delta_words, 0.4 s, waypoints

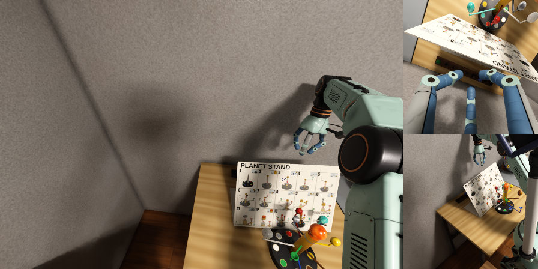R 424 421 445, -7 98 -18, -98 -3 20, 35, tips 0 -25 147, 22 13 146, -22 13 147. Base. Camera 733, 0 61 79, 100 0 0

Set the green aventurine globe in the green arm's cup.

R right 36 down 147 away 72 tipaway 7 cw 1 tipright 6 open 1t500500500i500500500m500500500
